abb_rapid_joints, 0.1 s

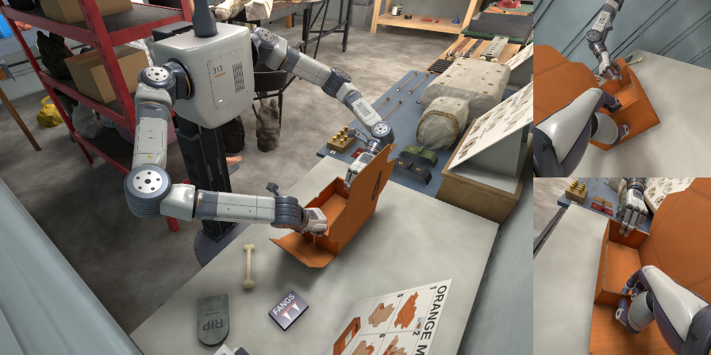R joints 66 44 -90 87 104 -43 -33, 524 -122 821, -17 9 -98, 41 91 2, 0, tips 15 37 105, 19 53 107, 7 46 62, -11 43 56, -22 42 50. L joints 52 39 -67 74 121 -58 -83, 546 112 831, 1 -35 -94, 1 94 -35, 5, tips 15 -36 123, 22 -56 124, 6 -56 124, -10 -44 57, -22 -41 51. Torso joints 709. Base. Camera 838 -640 1555, -51 56 -65, 77 64 -5
T_ROB_R: MoveAbsJ [66.0,44.0,-89.7,87.4,104.1,-43.4,-33.5], vmax, fine, tool0;
T_ROB_R: g_MoveTo 0.0;
T_ROB_R: Set_thumb [15.4,37.4,105.3];
T_ROB_R: Set_index [19.1,52.7,106.6];
T_ROB_R: Set_middle [6.7,45.6,61.7];
T_ROB_R: Set_ring [-10.7,43.1,55.8];
T_ROB_R: Set_little [-22.0,41.5,50.2];
T_ROB_L: MoveAbsJ [51.7,39.3,-67.5,74.3,121.1,-57.7,-82.6], vmax, fine, tool0;
T_ROB_L: g_MoveTo 5.1;
T_ROB_L: Set_thumb [15.0,-35.9,123.3];
T_ROB_L: Set_index [22.4,-55.6,123.8];
T_ROB_L: Set_middle [6.1,-56.3,124.1];
T_ROB_L: Set_ring [-10.3,-44.1,56.9];
T_ROB_L: Set_little [-22.0,-41.3,51.2];
Set_torso [708.5];
Set_base [0.0,0.0,0.0];

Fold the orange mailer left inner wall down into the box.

T_ROB_R: MoveAbsJ [65.1,42.8,-89.6,84.9,105.6,-44.5,-35.0], vmax, fine, tool0;
T_ROB_R: Set_thumb [18.4,43.3,103.1];
T_ROB_R: Set_index [19.5,49.6,104.6];
T_ROB_R: Set_middle [6.7,44.9,62.4];
T_ROB_R: Set_ring [-10.7,43.2,56.0];
T_ROB_R: Set_little [-21.4,41.1,51.2];
T_ROB_L: MoveAbsJ [51.8,36.8,-69.3,70.6,119.3,-57.8,-81.9], vmax, fine, tool0;
T_ROB_L: g_MoveTo 0.0;
T_ROB_L: Set_thumb [17.0,-53.3,116.9];
T_ROB_L: Set_index [22.0,-50.5,121.9];
T_ROB_L: Set_middle [5.8,-50.9,121.0];
T_ROB_L: Set_ring [-9.9,-42.7,55.6];
T_ROB_L: Set_little [-21.7,-41.4,51.2];
Set_torso [706.6];
Set_base [0.0,-0.1,0.0];
